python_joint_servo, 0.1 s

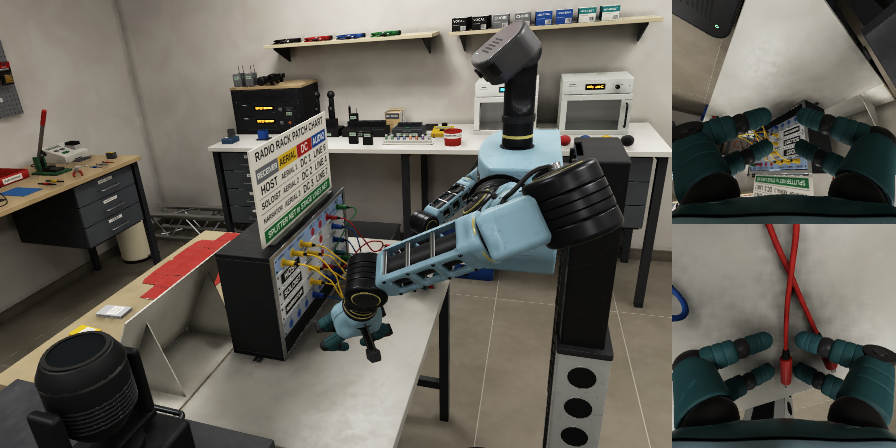R joints 19 68 -61 121 47 -70 168, 315 -273 794, 3 -2 -100, -41 -91 0, 19, tips 19 -17 109, 19 17 109, -19 17 109, -19 -18 109. L joints 44 130 -66 134 -43 42 22, 315 363 1045, 34 -43 -84, 79 61 1, 21, tips 19 18 109, 19 -19 109, -19 -19 109, -19 19 109. Torso joints 761. Base. Camera 15 1094 1607, 36 -85 -38, -93 -36 -8
right.servo_j([0.329, 1.188, -1.059, 2.108, 0.819, -1.217, 2.938])
right.gripper.move(0.019)
right.move_thumb(0.019, -0.017, 0.109)
right.move_index(0.019, 0.017, 0.109)
right.move_middle(-0.019, 0.017, 0.109)
right.move_ring(-0.019, -0.018, 0.109)
left.servo_j([0.771, 2.276, -1.153, 2.340, -0.752, 0.735, 0.389])
left.gripper.move(0.021)
left.move_thumb(0.019, 0.018, 0.109)
left.move_index(0.019, -0.019, 0.109)
left.move_middle(-0.019, -0.019, 0.109)
left.move_ring(-0.019, 0.019, 0.109)
torso.move(0.761)
base.move(0.000, 0.000, 0.000)

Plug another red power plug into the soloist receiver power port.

right.servo_j([0.323, 1.182, -1.064, 2.097, 0.809, -1.208, 2.938])
right.gripper.move(0.018)
left.servo_j([0.770, 2.275, -1.152, 2.340, -0.752, 0.735, 0.390])
left.gripper.move(0.020)
left.move_middle(-0.019, -0.018, 0.109)
